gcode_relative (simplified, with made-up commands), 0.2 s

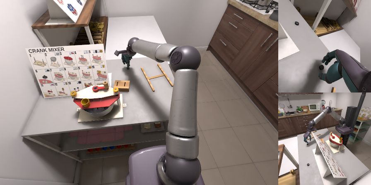R 739 155 65, -1 0 -100, 93 37 -1, 34, tips 15 22 125, 24 71 125, 7 71 125, -10 40 66, -22 39 60. Base. Camera 19 145 634, 62 -7 -78, -11 -99 0

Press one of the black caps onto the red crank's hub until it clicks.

G91 G1 X8.5 Y-2.9 Z-6.0 A0.0 B0.0 C0.0 S33.8
